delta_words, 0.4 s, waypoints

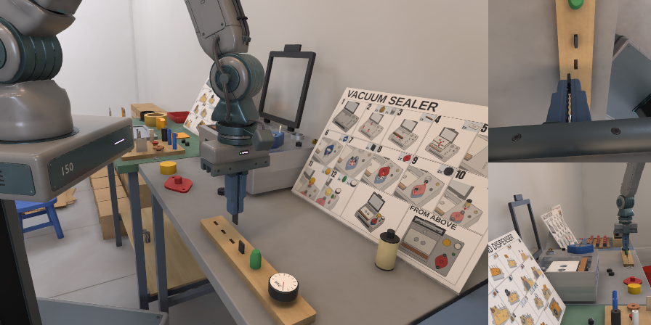R -8 258 515, 0 100 0, -85 0 -53, 3. Camera 337, 1 32 95, 100 -3 0

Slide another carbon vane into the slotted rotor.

R right 27 up 59 away 91 ccw 26 close 3
